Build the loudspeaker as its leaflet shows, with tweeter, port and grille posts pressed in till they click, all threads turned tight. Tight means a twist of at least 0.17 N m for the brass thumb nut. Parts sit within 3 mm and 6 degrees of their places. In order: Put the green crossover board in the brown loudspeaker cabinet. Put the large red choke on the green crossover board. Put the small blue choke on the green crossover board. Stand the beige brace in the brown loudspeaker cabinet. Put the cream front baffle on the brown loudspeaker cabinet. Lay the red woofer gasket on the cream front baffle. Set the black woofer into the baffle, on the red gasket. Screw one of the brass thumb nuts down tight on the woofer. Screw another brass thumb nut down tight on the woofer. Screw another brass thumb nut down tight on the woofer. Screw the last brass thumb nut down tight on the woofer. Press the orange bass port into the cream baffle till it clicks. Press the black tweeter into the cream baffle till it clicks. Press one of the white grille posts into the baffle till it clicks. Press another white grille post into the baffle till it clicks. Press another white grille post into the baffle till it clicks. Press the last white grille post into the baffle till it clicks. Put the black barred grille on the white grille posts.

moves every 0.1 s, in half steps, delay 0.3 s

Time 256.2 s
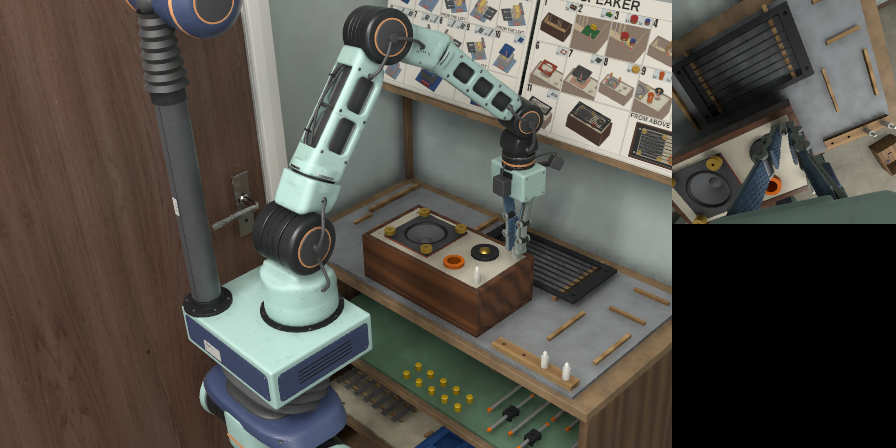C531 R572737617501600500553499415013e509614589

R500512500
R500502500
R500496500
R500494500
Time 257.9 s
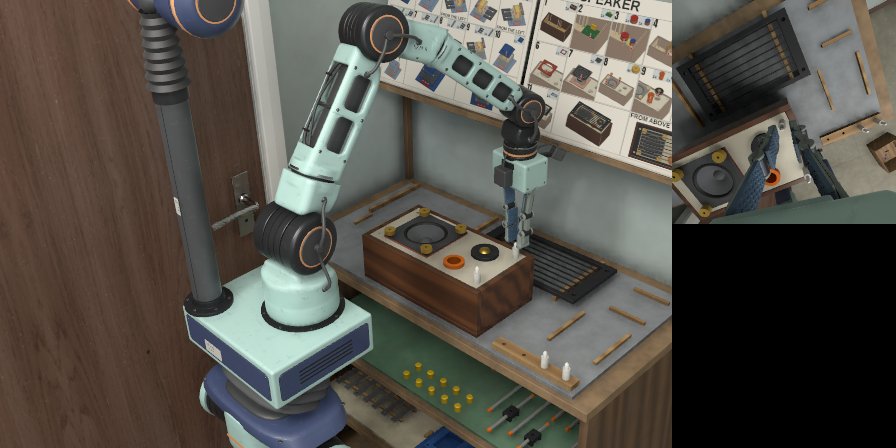C531 R573728613501600499550499414022e505610585

R508500388499520502500
R508504390500520500500
R508512388500520500500
R509528393499518502500e522506484
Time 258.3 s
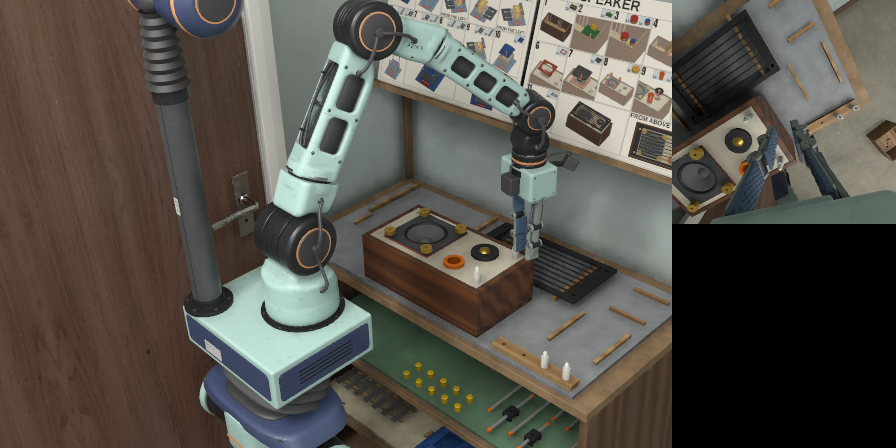C531 R575727590500600499538499408026e504607576

R509550403499516502500
R506574424498514499500
R503590447498510499500
R502586474
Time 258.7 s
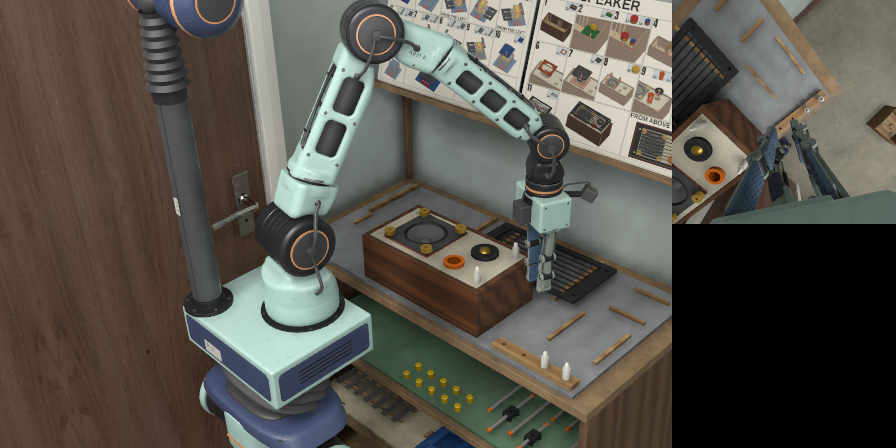C531 R576731570499600500526500404026e509608572

R503570490
R500540497
R498516499
R499502502
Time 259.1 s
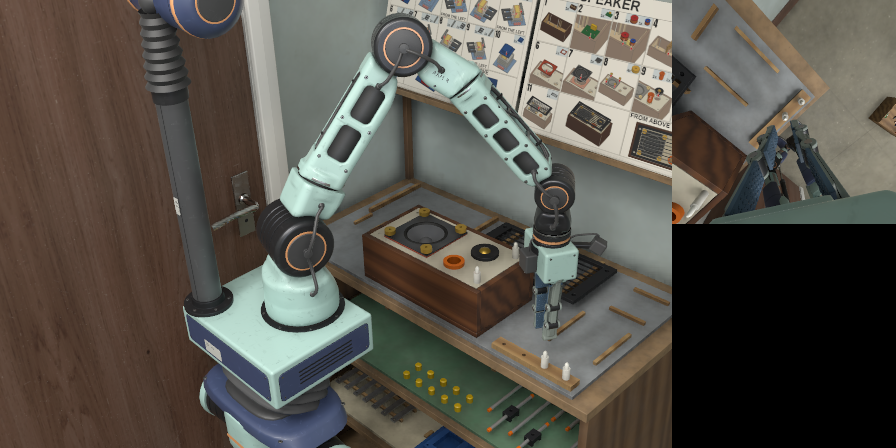C531 R577750560499600499521500402026e520615571

hold
hold
R503518500
R503534500
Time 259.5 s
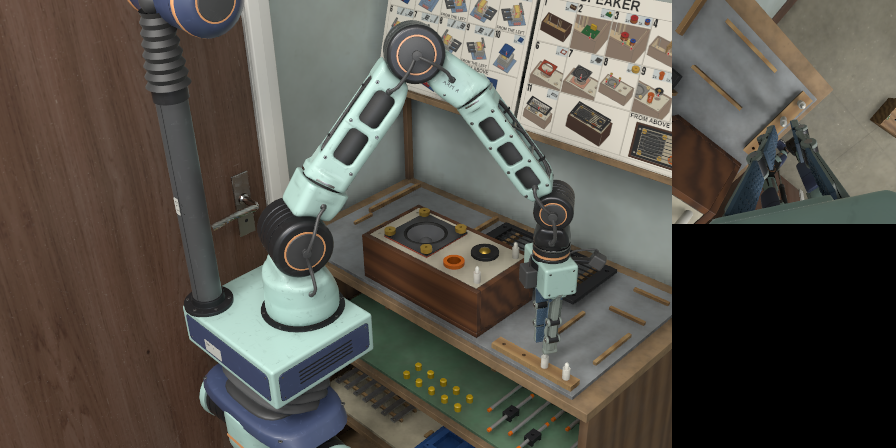C531 R577752560500600499521499402026e521615571

R503542500
R500536500500502500474
R500520500
hold
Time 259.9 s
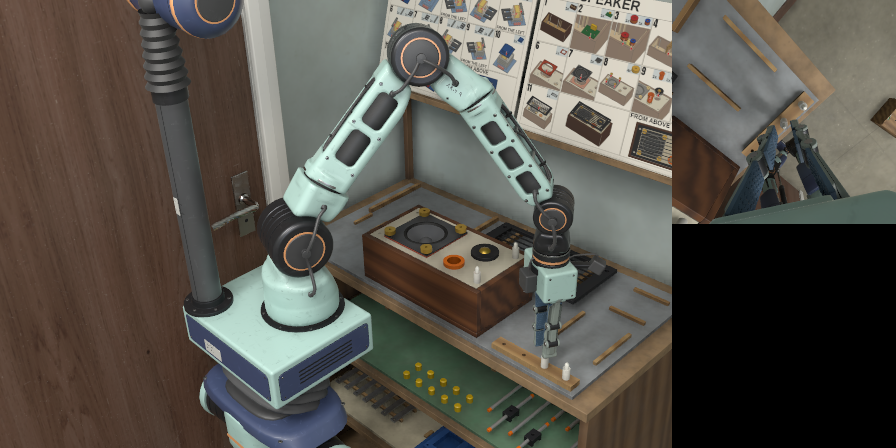C531 R577757560500600499521499402026e525619572

hold
R500500500
hold
R500496500
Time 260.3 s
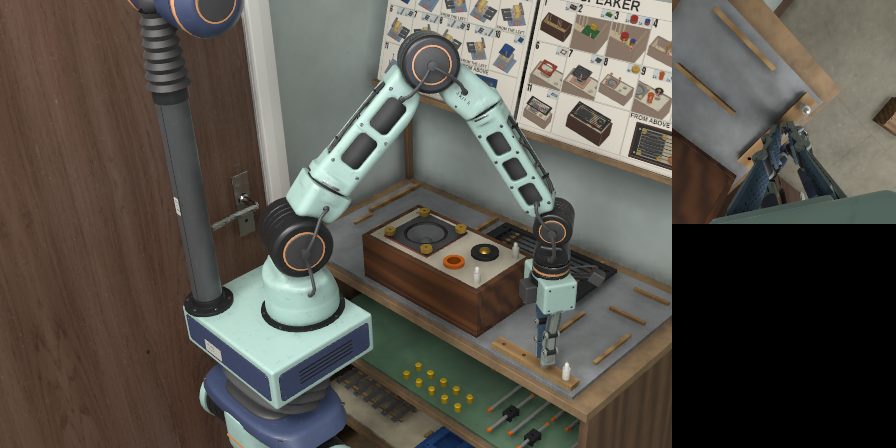C531 R577761560500600499520499402013e527620572

R500478500
R500456500
R498428503500498500500
R496406509500494500500
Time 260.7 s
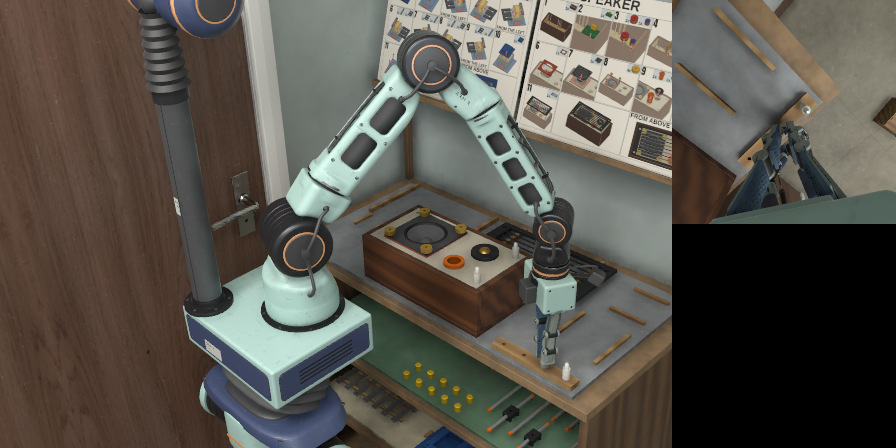C531 R577760560500600499520499402013e526619572

R490398523500488500500
R484402538499482502500
R472416559499470502500
R464436576499462502500
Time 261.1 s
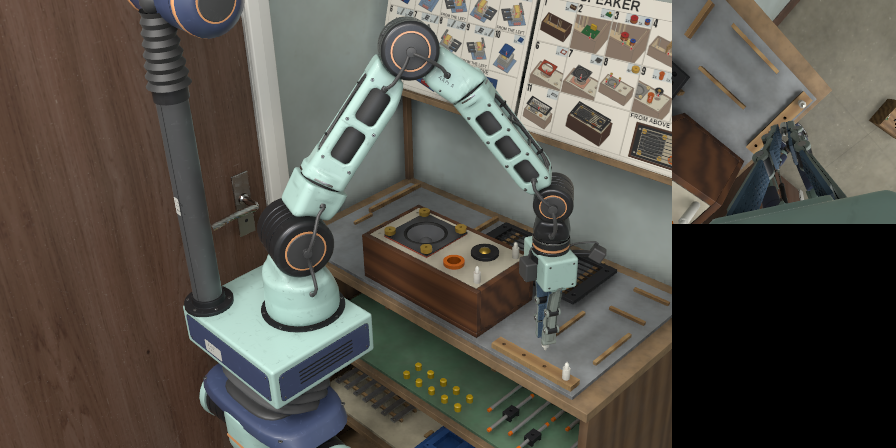C531 R576744562501600499523499403013e513610571

R457460588500456503500
R456480597502452501500
R453492600502450501500
R452496602500448500500
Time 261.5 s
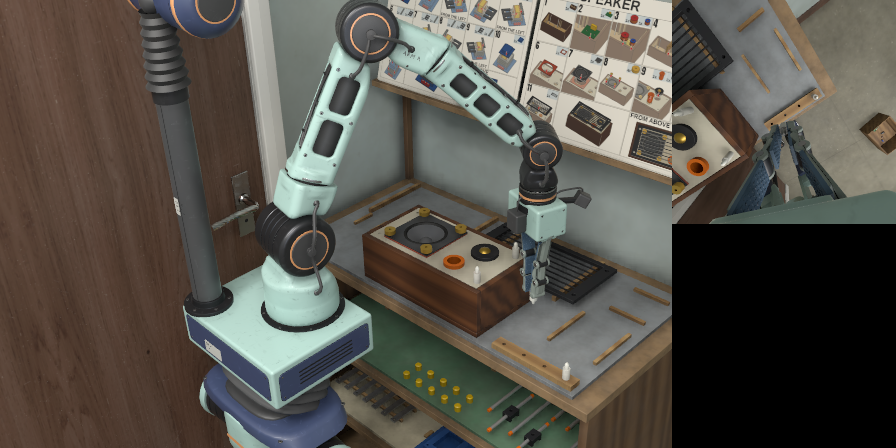C531 R570727575501600499545499411013e500603570

R453500600500450500500
R453502600502450501500
R453502600502448501500
R455500599502448501500
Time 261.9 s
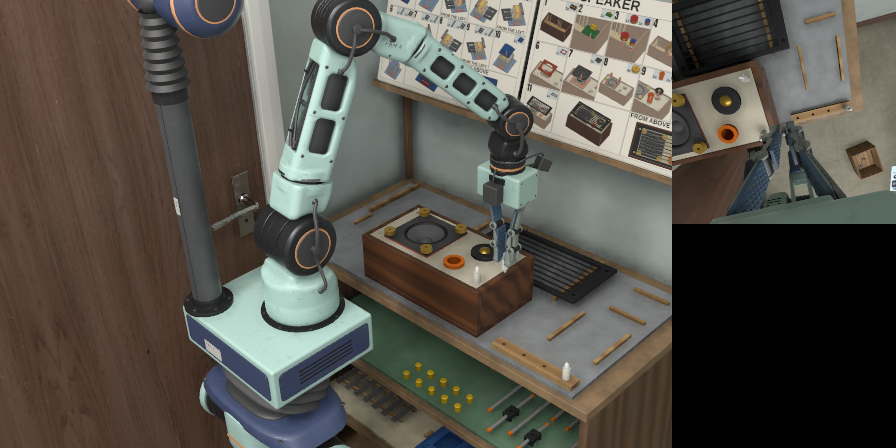C531 R560725596501600499575499434013e494602573

R453500600502450501500
R453500600502450501500
R452500599500450500500
R453500598502450501500
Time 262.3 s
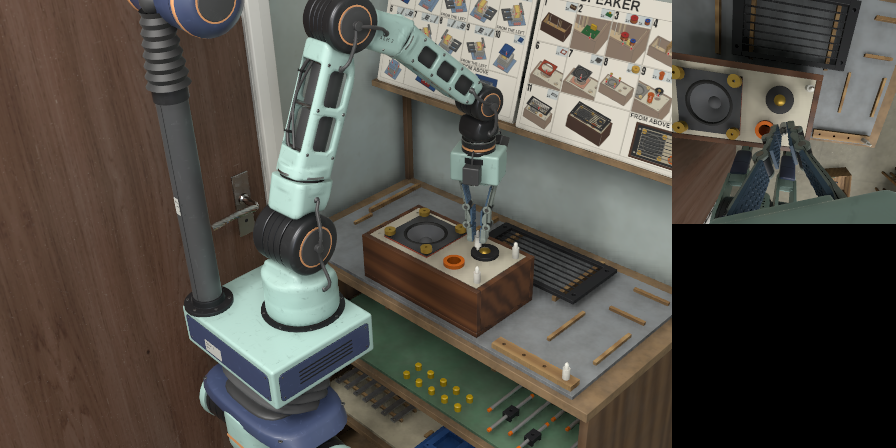C531 R550726618500600499594499467013e493603578

R453500600502450501500e498516542
R453500600502450501500
R452500599501450498500
R454502596501450498500
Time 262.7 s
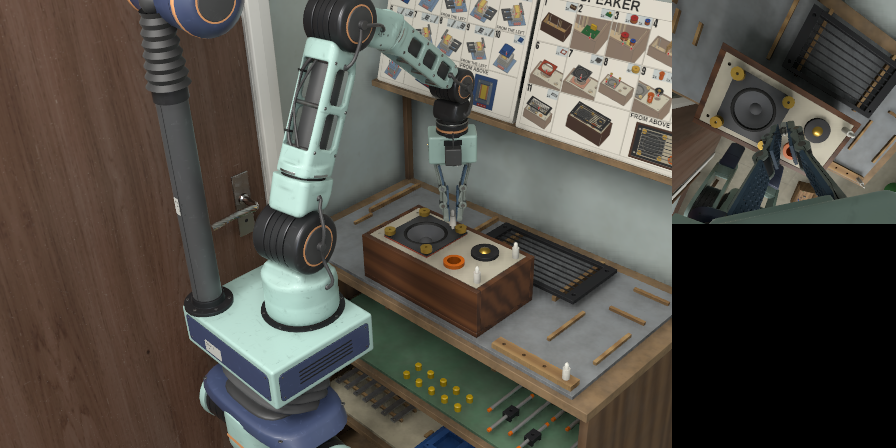C531 R540726639500600499600500504013e493606586

R460506585502456501500
R468512571502464501500
R480524545502478501500
R490530520503490500500
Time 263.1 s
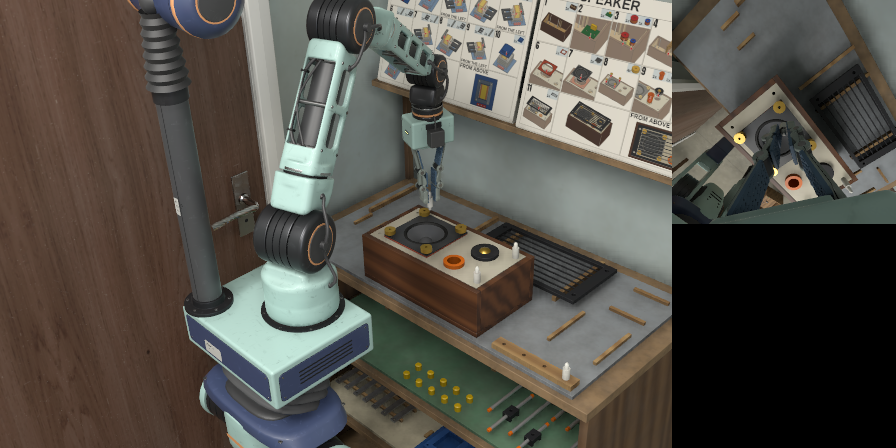C531 R530726660501600499592500540013e494611596

R498522506
hold
hold
hold
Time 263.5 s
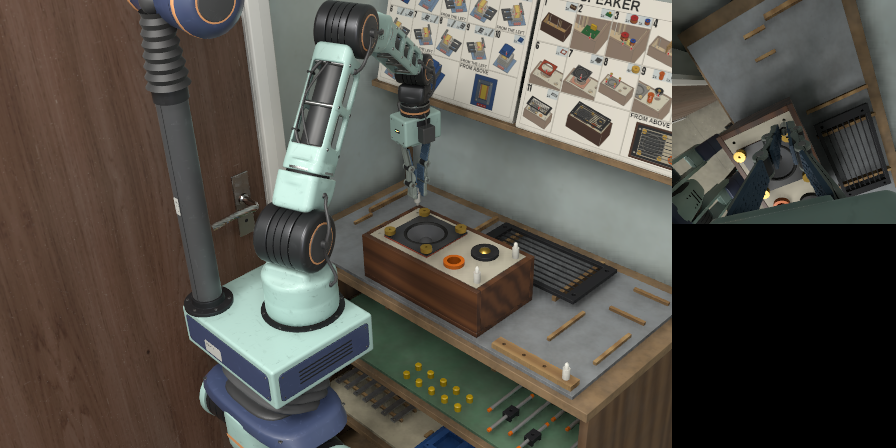C531 R526731669501600499585500553013e495614601

R500512497
R500522497
R501522498
R502516501
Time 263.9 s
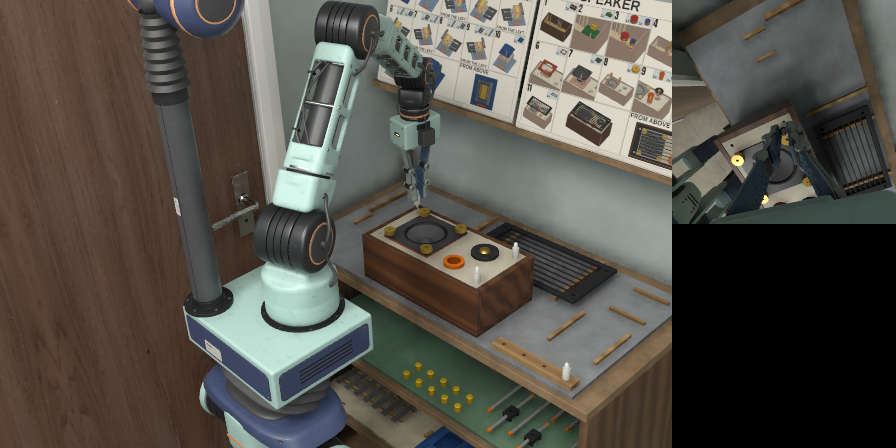C531 R526732668501600500585499553013e496615601

hold
hold
hold
R500510500
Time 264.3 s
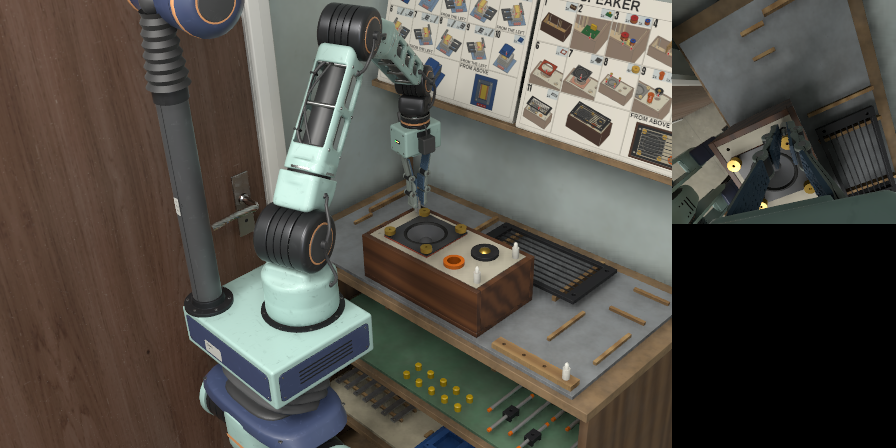C531 R526736668501600500585500553013e497616602

R500518500
R500524500
R500526500
R500528500
hold
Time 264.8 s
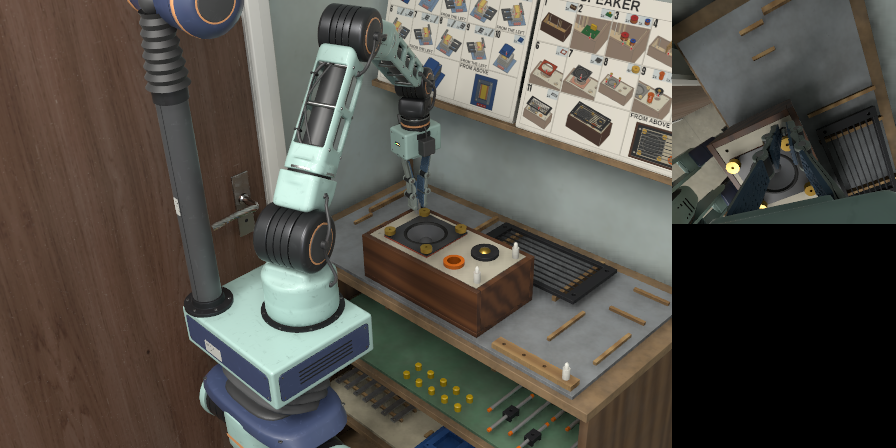C531 R526737668501600500585499553013e497616603

R500520500
R500510500
R500502500
R500496500
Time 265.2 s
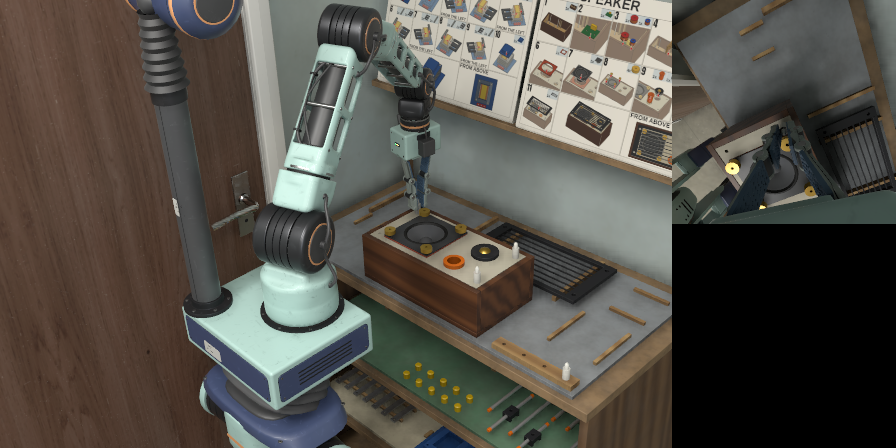C531 R526737668501600500585499553013e497616603

R500494500
hold
hold
R500494500500500500510
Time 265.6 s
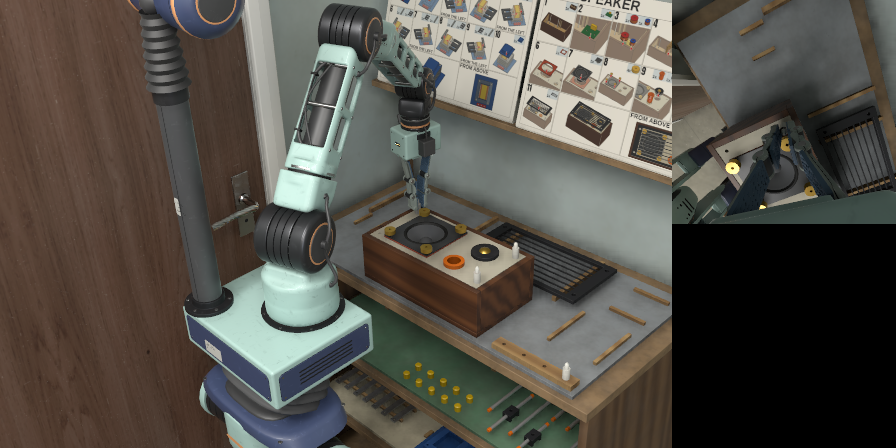C531 R526737668501600500585499553013e497616602

hold
hold
hold
R500490500
R500470497
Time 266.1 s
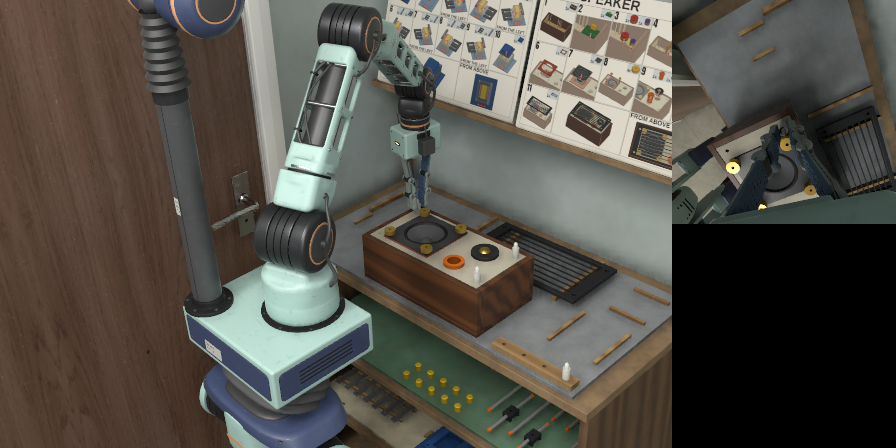C531 R526736668501600500585499553023e497616602

R505456486500504500500
R515452471500508500500
R529464446499516502503
R538482424499524502500
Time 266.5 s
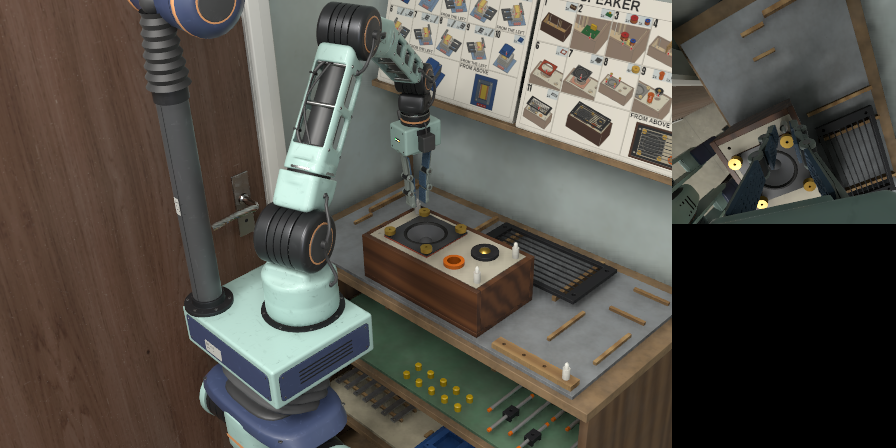C531 R526732668501600500585499552023e495614599

R545494408500528500500
R547500405500528500500
R549500404499528502500
R549500407497528500500
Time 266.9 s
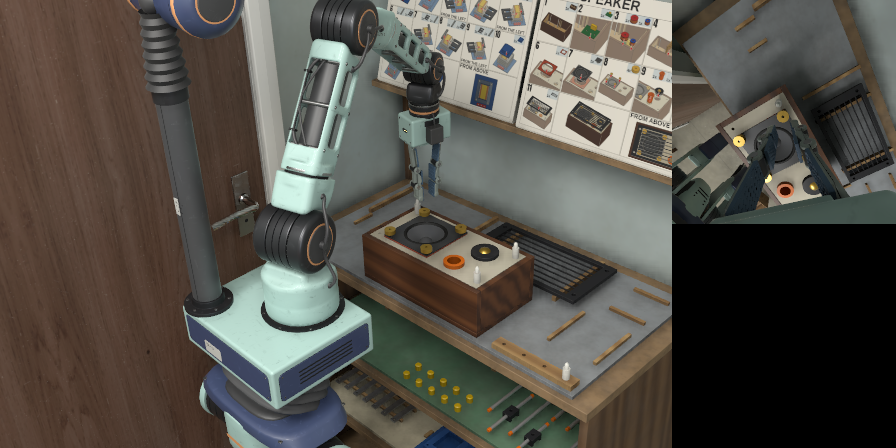C531 R534725652501600500593499538026e494608590

R547500405498528499500
R549500404498528499500
R549500404500528500500
R549500404500528500500
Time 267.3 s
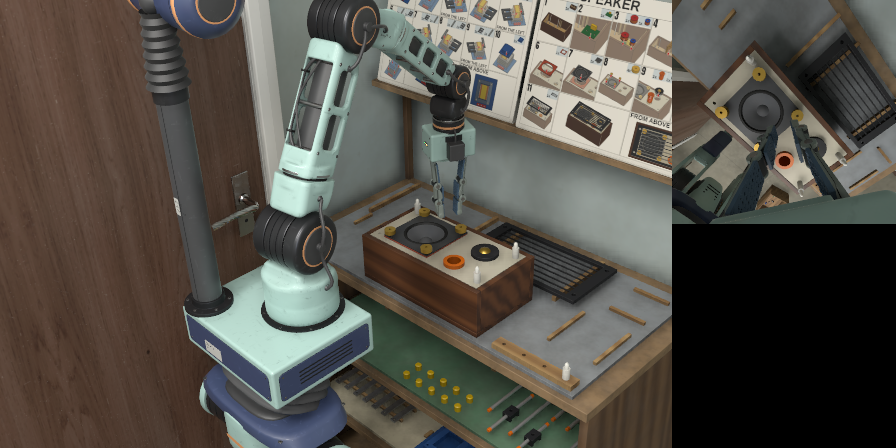C531 R543725634500600500598500520026e494604581

R546500407497528500500
R547500405497530500500
R549500404498530499500
R550498402498528499500
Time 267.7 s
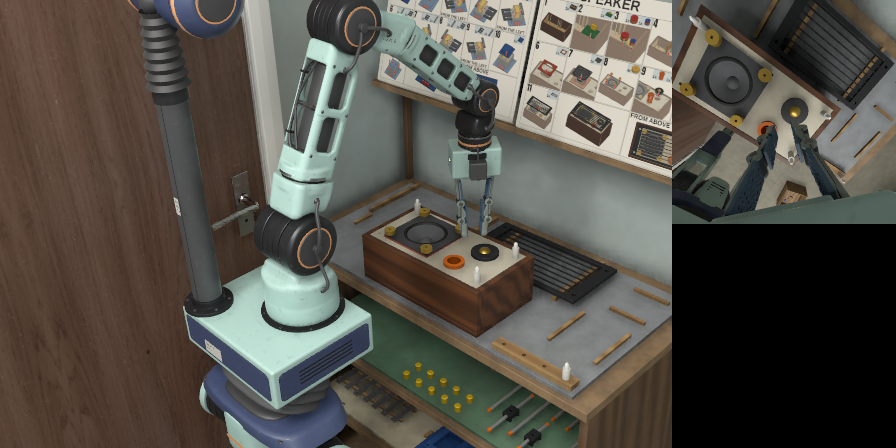C531 R554725613500600500600500499026e495603574

R549498404500528500500
R549500404500528500500e520504490
R547502402498528499500
R547504405498528499500
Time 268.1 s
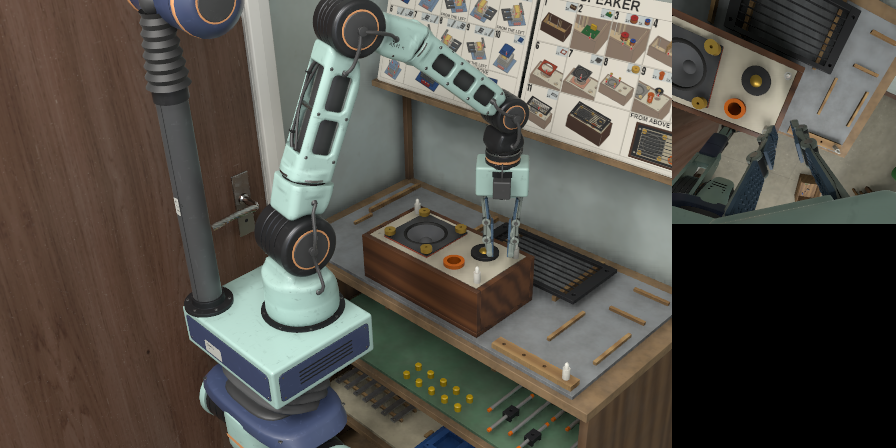C531 R564725593500600500597500477026e498603569

R549510407498528499500
R546522407498528499500
R542540416498526499500
R538562428500522500500
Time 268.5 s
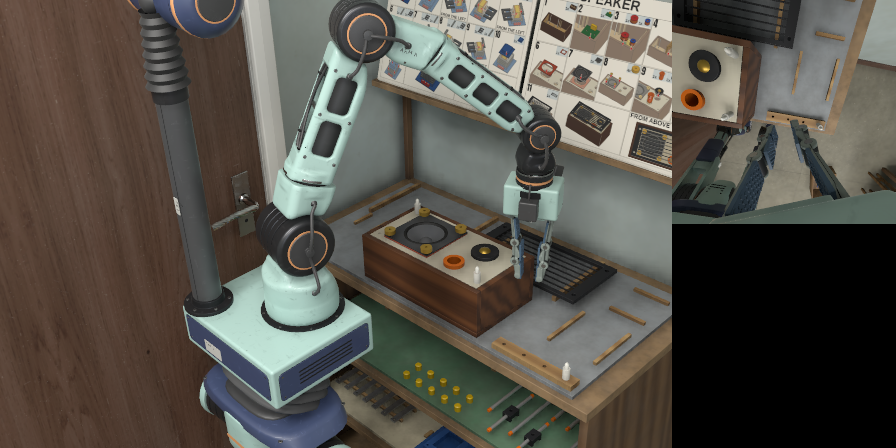C531 R576726570500600500589500454026e505605567

R528578443500516500500
R518588463498510499500
R509582482498506499500
R504562495
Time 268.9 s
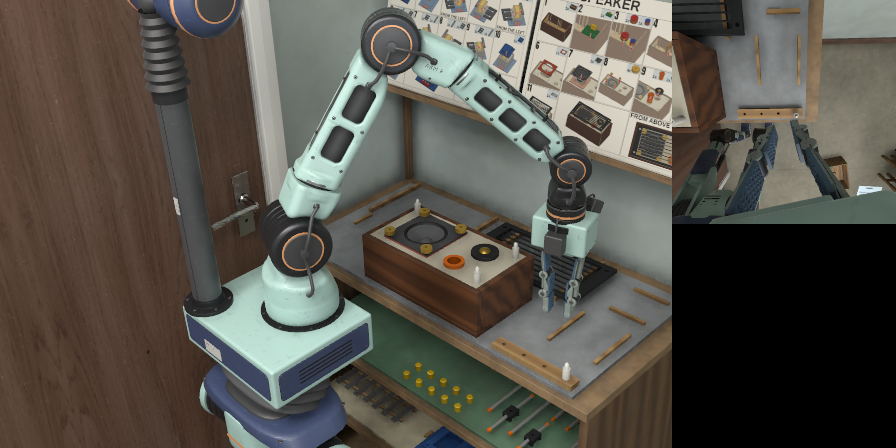C531 R583736555499600500581501441026e518612564

R501538498
R499516502
hold
hold
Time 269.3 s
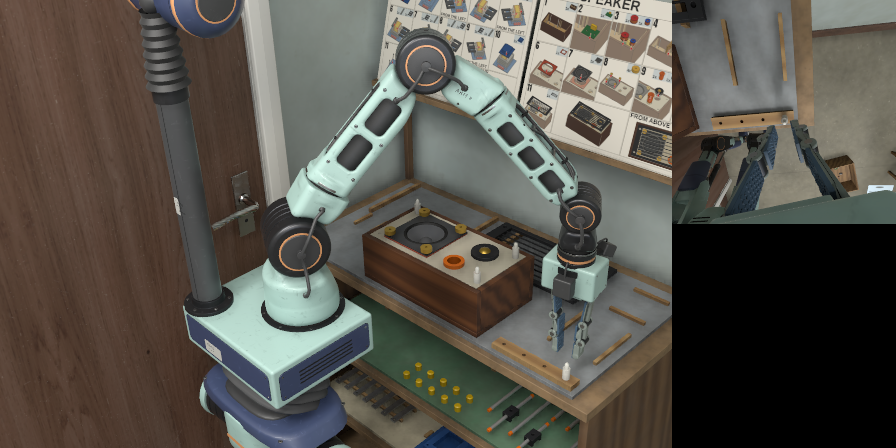C531 R585752551499600500579500438026e527618564

hold
R502516501
R503534500
R501542498
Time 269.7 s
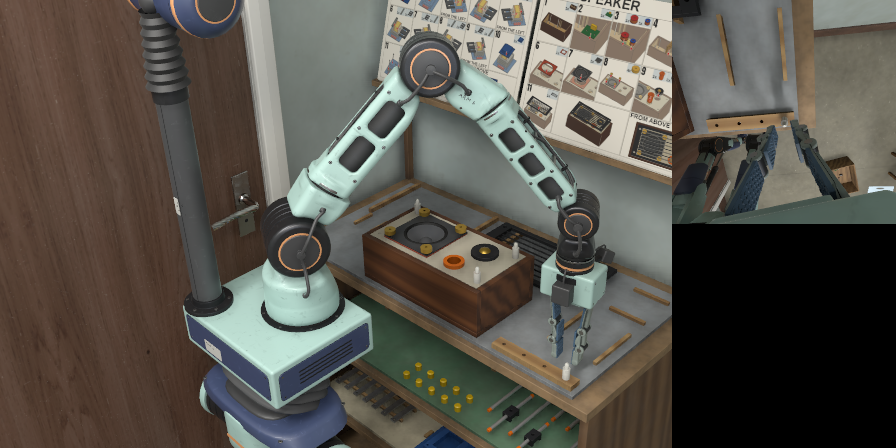C531 R585753551500600499579500438026e527618564

R501536498
R500520500
hold
hold
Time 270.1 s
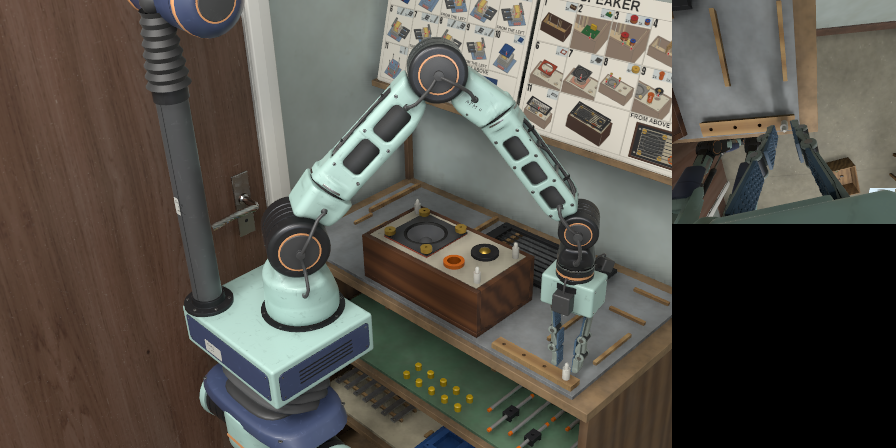C531 R585760551499600499579500438026e531622564

R499500502500500500474
hold
R500500500
hold
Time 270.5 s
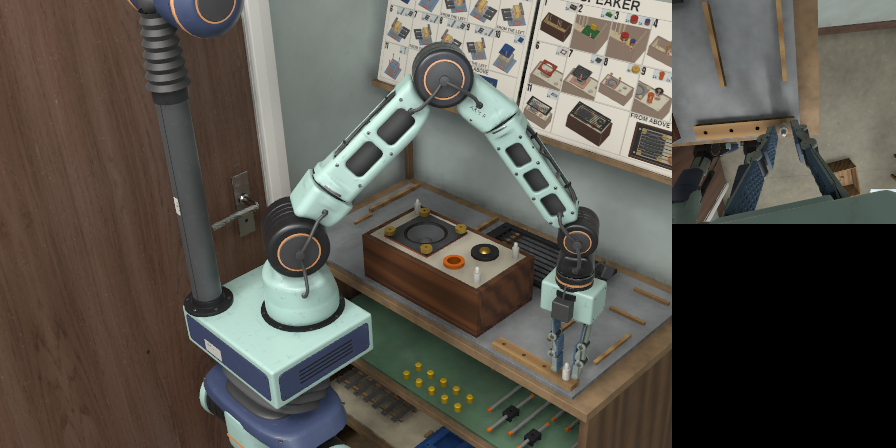C531 R585761551500600499579500438024e532623564

hold
hold
R500496500
R500478500
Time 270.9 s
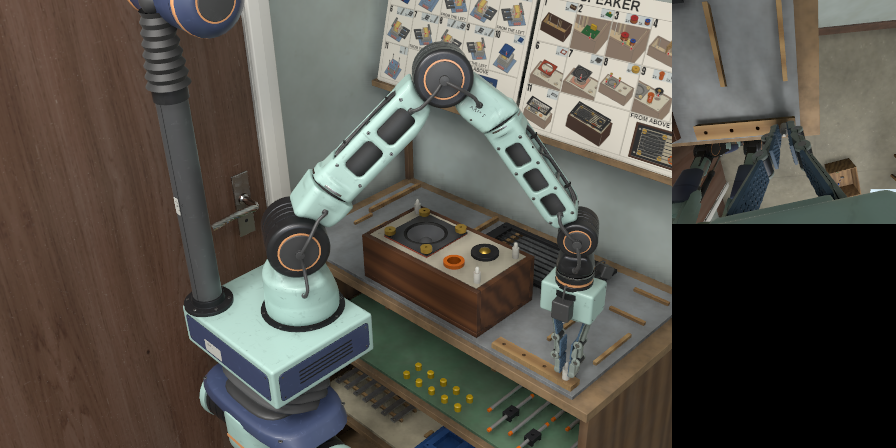C531 R585761551500600499579500438013e532623564

R500454500
R499424502
R496402502500498500500
R490394510500494500500
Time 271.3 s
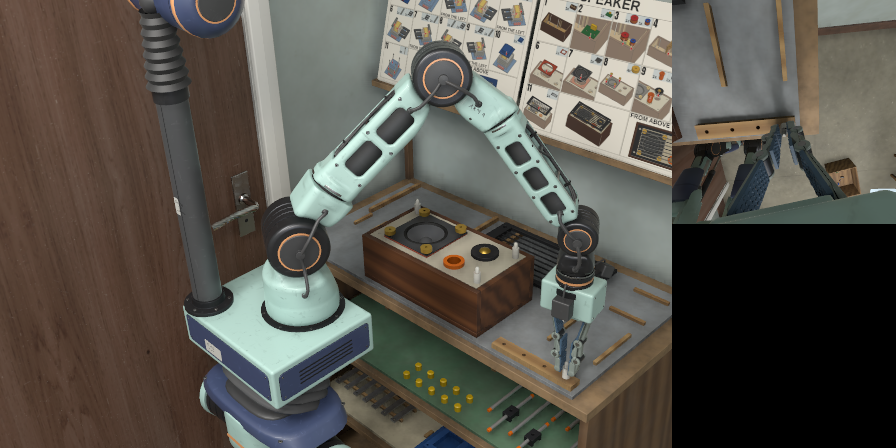C531 R585758551500600499579500438013e529620564

R483394522500490500500
R468406538499484502500
R456422554499476502500
R444444570499468502500
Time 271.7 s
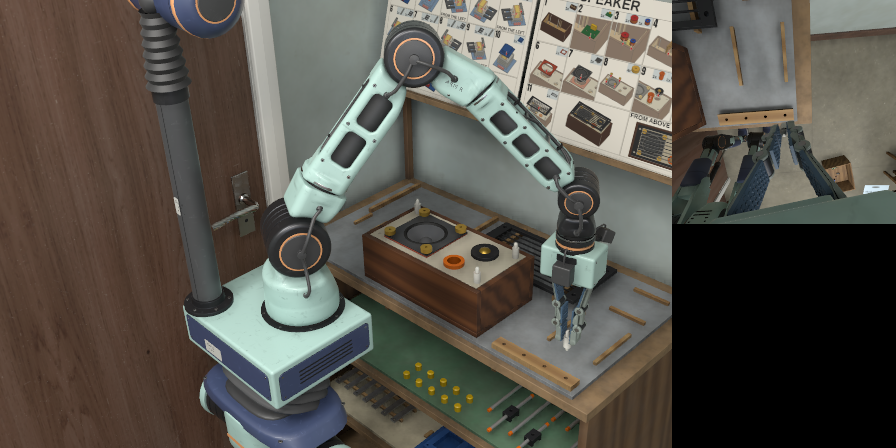C531 R583734554501600500581499441013e515610563

R435464579500464503500
R431484583500462503500
R430496585502460501500
R429500586502460501500
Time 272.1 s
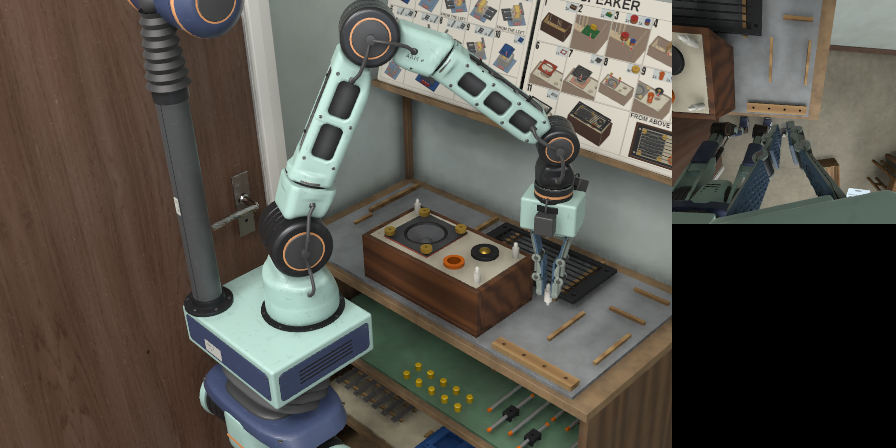C531 R573722566501600499591499458013e499602564

R429500586502460501500
R429500586502460501500
R430500585502462501500
R427500585499462502500
